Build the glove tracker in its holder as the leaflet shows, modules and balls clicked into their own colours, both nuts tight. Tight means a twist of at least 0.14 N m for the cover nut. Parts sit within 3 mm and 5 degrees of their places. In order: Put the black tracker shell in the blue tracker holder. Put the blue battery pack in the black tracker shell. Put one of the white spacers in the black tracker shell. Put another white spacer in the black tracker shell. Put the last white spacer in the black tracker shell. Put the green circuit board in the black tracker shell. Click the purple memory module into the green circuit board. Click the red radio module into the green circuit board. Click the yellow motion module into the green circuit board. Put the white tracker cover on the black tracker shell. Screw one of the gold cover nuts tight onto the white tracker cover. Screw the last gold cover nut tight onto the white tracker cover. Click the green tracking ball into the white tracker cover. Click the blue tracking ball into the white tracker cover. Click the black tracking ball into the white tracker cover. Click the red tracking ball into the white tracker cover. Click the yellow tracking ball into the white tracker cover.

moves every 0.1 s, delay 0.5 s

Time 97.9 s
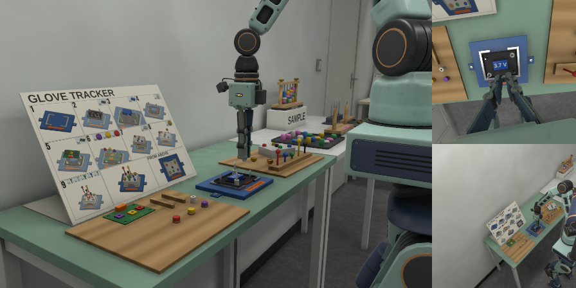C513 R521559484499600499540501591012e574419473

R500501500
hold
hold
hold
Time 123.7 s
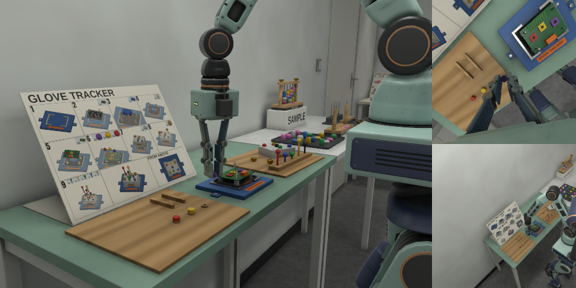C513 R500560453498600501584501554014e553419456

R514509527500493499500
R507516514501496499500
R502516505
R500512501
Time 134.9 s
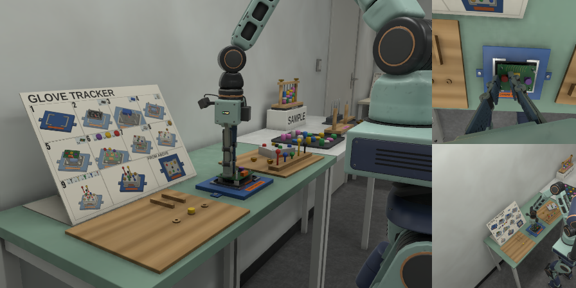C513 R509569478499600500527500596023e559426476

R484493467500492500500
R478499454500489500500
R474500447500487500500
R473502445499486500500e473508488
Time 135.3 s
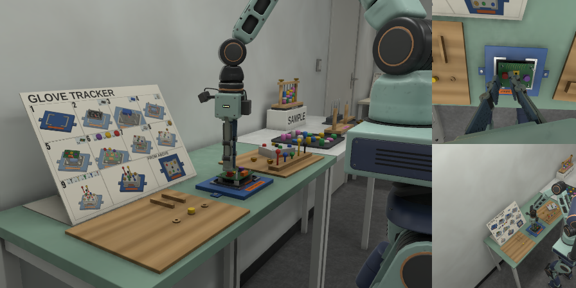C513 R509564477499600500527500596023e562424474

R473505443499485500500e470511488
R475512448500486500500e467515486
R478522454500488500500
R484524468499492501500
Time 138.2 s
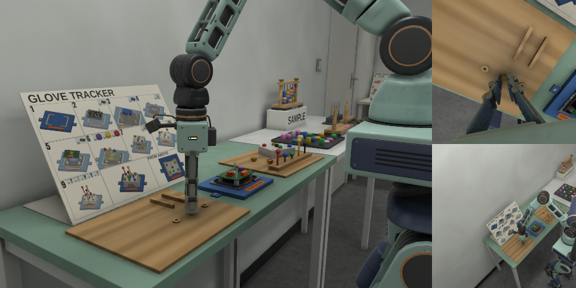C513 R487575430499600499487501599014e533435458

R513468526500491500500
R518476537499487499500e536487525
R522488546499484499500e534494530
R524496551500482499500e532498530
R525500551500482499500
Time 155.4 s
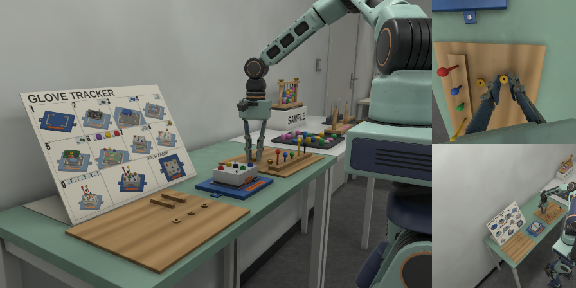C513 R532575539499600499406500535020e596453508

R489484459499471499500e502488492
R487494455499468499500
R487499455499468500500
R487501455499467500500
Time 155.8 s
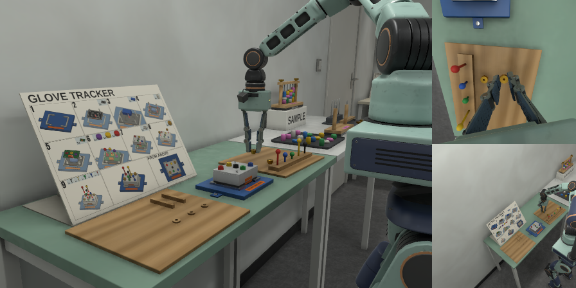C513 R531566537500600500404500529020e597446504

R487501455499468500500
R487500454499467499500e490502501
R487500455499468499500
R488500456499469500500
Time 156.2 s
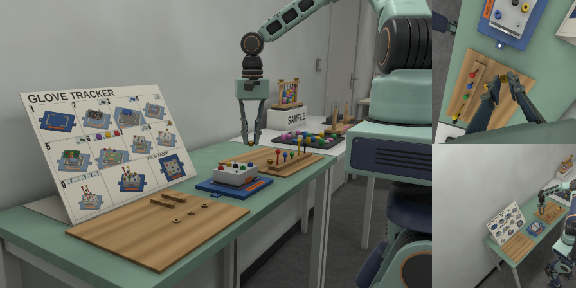C513 R527558519500600500401500487020e598440500

R488500456499468500500
R488501457499469500500
R489502464499474500500
R492504473499481500500e485507504
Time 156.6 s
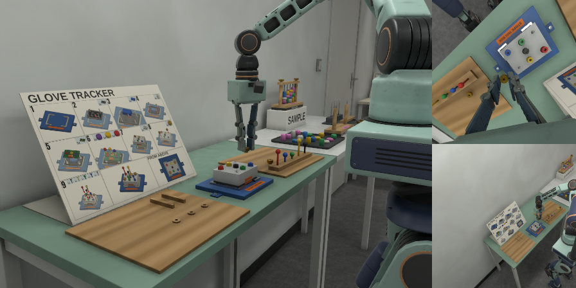C513 R521558499501600500419501441020e594439500

R496507484499489500500e490508505
R498509493499495500500e493506503
R499506498e497504502
R500502500e499502501
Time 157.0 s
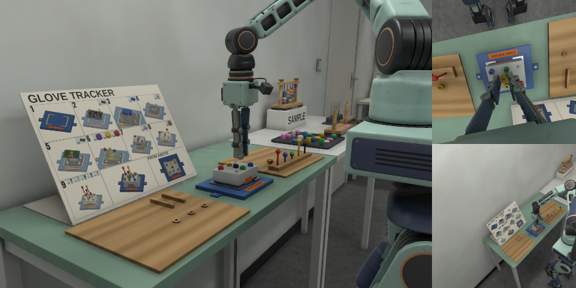C513 R516558480501600500456501410020e586440499

hold
hold
hold
R500501500
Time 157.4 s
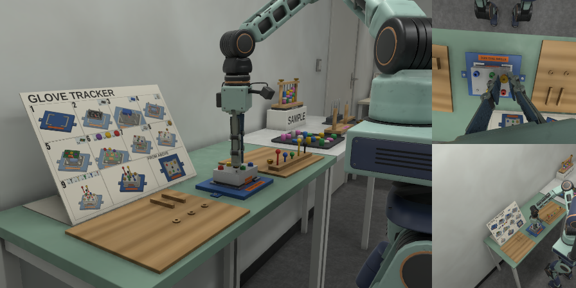C513 R514561472502600499474500403020e581442501

R501502500
R501503500
R500504500
R500504500
R500503500
R500502500
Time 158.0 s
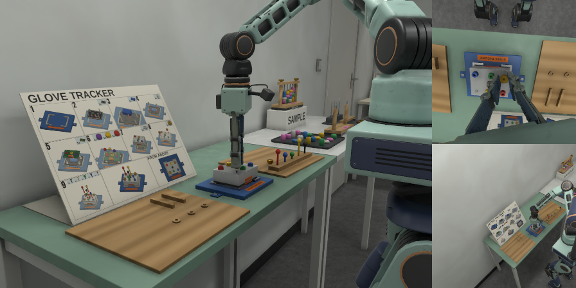C513 R514561472502600499474500403020e581443501

R500502500501500500500
hold
hold
R500500500500500500500
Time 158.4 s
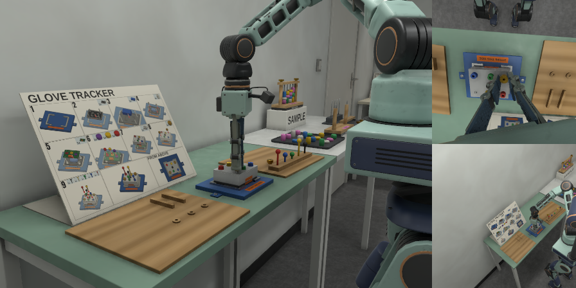C513 R514563472502600499474500403020e580443501

hold
hold
hold
R500501500500515500504
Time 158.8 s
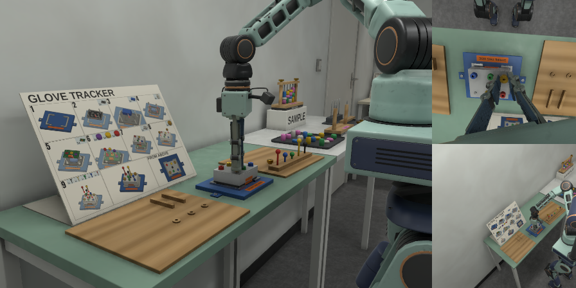C513 R514563472501600499475500403020e580443501

R500502500501531501500
R499502501501545501500
R499502501500555500500e494487489
R499502501500559500500
R499502502501559500500
R500502502501560501500e491484483
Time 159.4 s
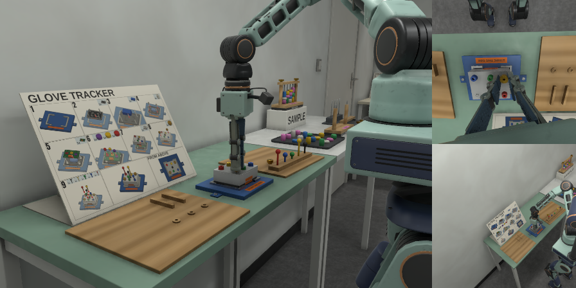C513 R514563472501600499460500408020e579443501

R500502502501560501500
R500502502500560500500
R501501502500560500500
R501501503501561500500
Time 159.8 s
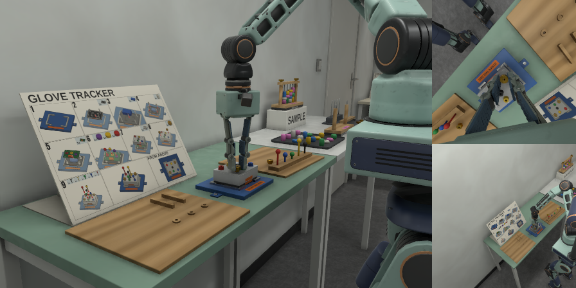C513 R514563472500600498406500465020e577436495

R501501503501560500500
R502501503501561500500e487488479
R502501502501560500500
R502501502501560500500
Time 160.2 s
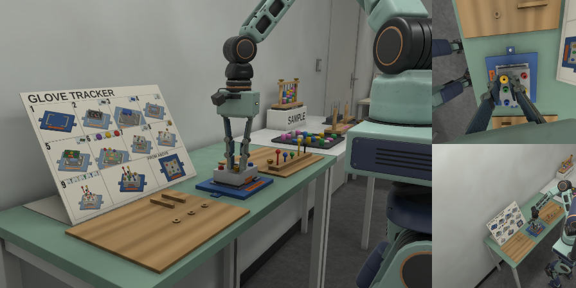C513 R514563472499600498414500551020e573429487

R502501502501560499500
R503501502501561499500
R503501501501560500500
R503501501501560500500e489496482
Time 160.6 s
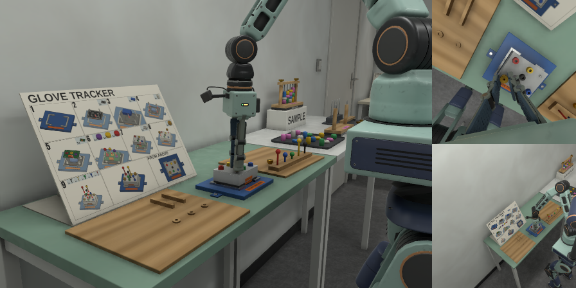C513 R514563472498600499487500599020e568423478

R502501501500560500500
R502501501500560500500
R502501500500560500500
R501501500500560499500
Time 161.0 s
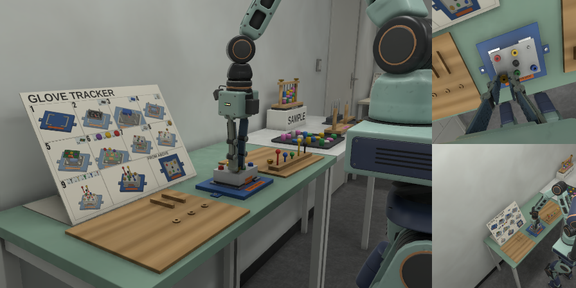C513 R514563472498600501569500573020e562419468

R501501500500561499500
R500501499501559500500
R500501499501559500500e491500486
R499501499500559500500
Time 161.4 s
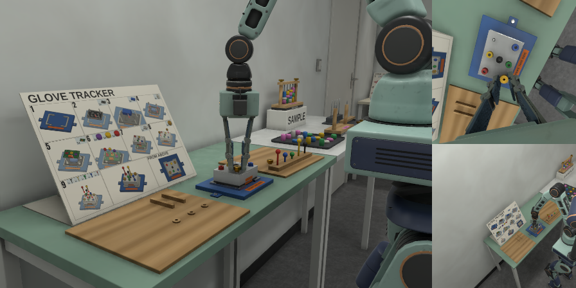C513 R514564472500600501600501492020e558417461

R499501500500559500500
R499501499500560500500e487502480
R499501499500558500500e482504472
R498501500500548500500e481505470
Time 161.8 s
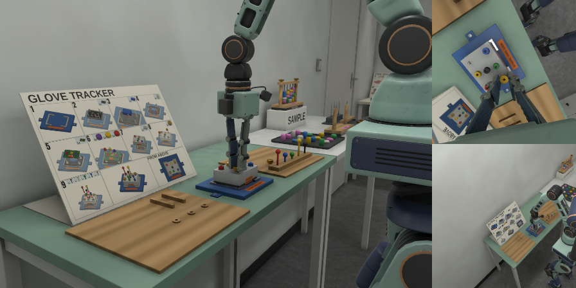C513 R514564472501600501555500416020e554417453

R498501500500538500500e483506473
R498501500500522500500
hold
hold
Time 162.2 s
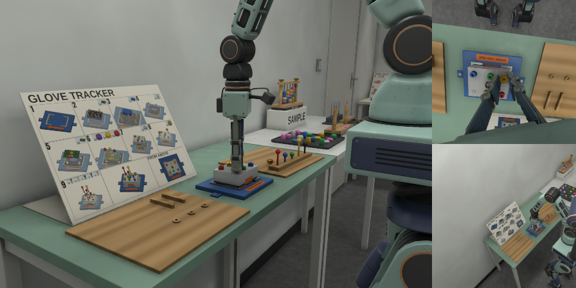C513 R514564472501600499470500405020e550417447

R500500500500500500500
hold
hold
hold
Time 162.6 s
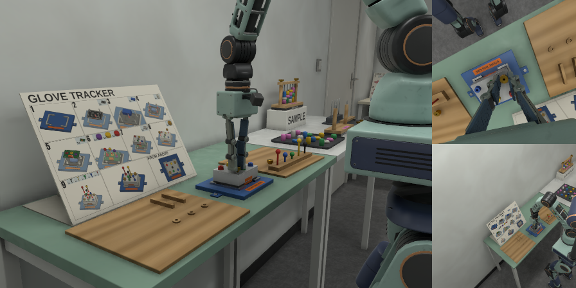C513 R514564473501600499430500429020e544419437

R500500500500499500515
R500500500500499500507
R500500500500500500500
hold
R500500500500499500500
R500500500500487500500e498501497
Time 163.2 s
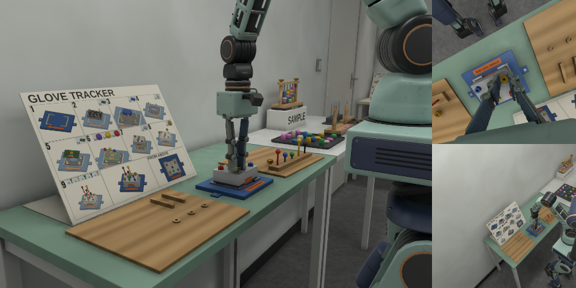C513 R514564473501600499430500429020e544419437

R499500499500473500500
R500500499500458500500
R501499500500447500500
R501499500500442500500
R501500500500442500500
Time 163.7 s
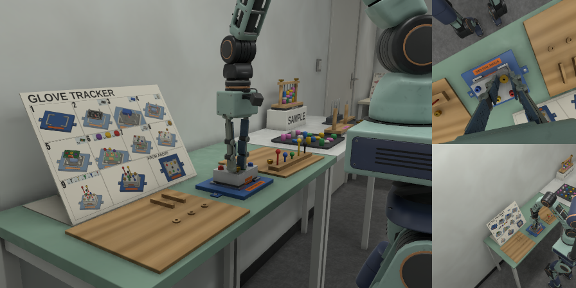C513 R514563473501600499430500428027e544419437

R501500501500441500500
R501500501500440500500
R501500501500440500500
R501500500500441500500
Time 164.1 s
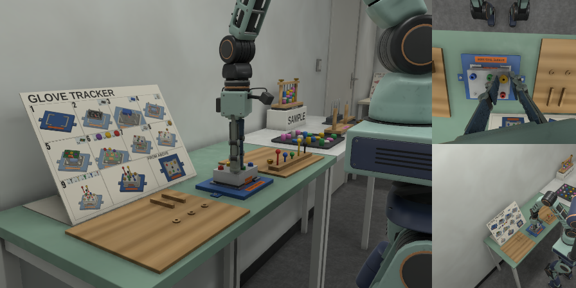C513 R514563472501600499482500402027e545418439

R500500501499442500500
R500499501499441500500e513499520
R500500501500441500500
R500500501500441500500
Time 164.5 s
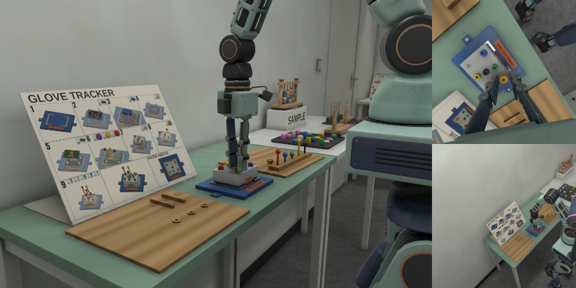C513 R514563472502600501565500424027e549417445

R500500500500441500500
R500500501499441500500
R500500501499441500500
R499500501500442500500
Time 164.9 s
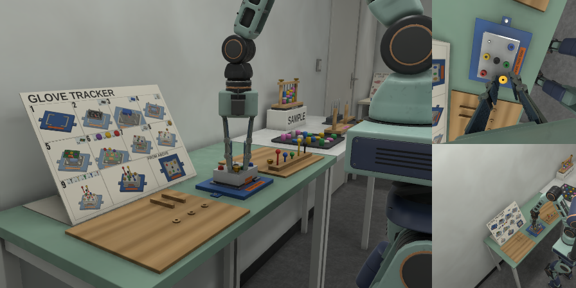C513 R514563472500600502600499503027e553416452

R500500500500441499500e511505521
R500500500500441499500
R499500500500441500500
R499500499500441500500
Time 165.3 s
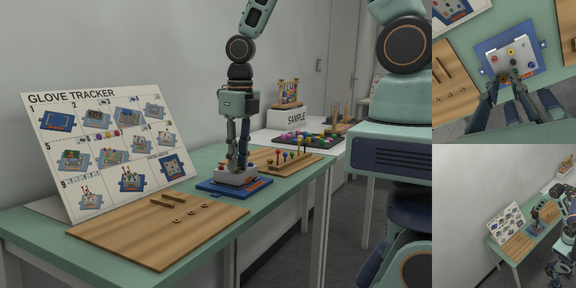C513 R514563473499600501559500580027e558417459

R500500499500442499500
R500501500499441499500
R499500500499441500500e513513525
R500500500500440500500
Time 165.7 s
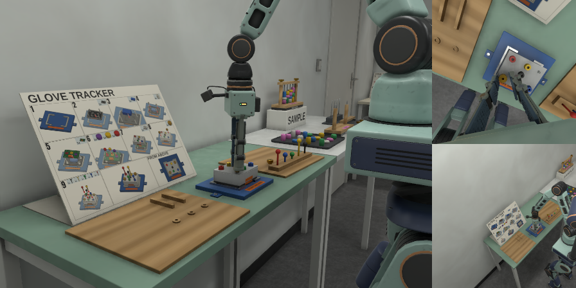C513 R514563473499600500475500597027e563419468

R501500499500441500500
R500500498500442499500
R500500499500442499500
R501501499500441499500e511517521
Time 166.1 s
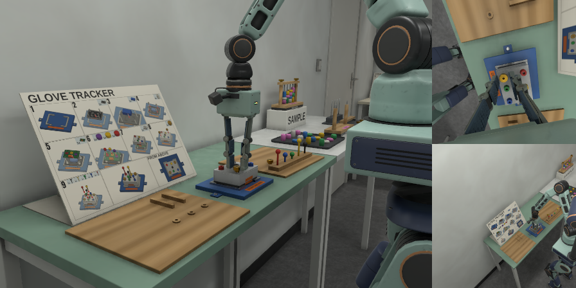C513 R514563472500600499409500542027e567422476

R501501500499448500500
R501501500499459500488
R500501500500475500500
hold
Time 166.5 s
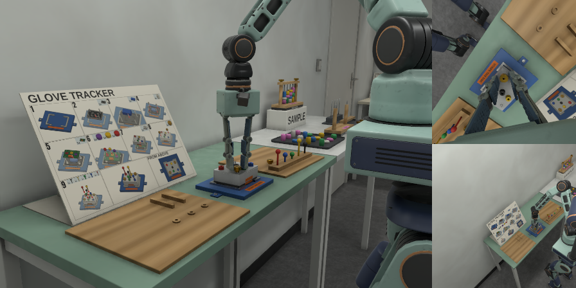C513 R514563472500600499411500455027e572428485

R500501500
R500501500500500500500
R500501500500500500494
hold
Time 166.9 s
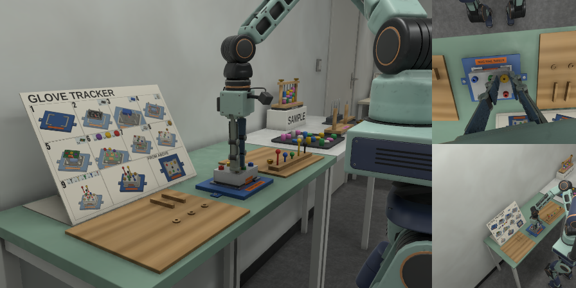C513 R514563472501600499467500406025e576434493

hold
R500501500500515500500
R500501500500532500500
R500501500500546500500
R500501501500555500500
R500501501500558500500
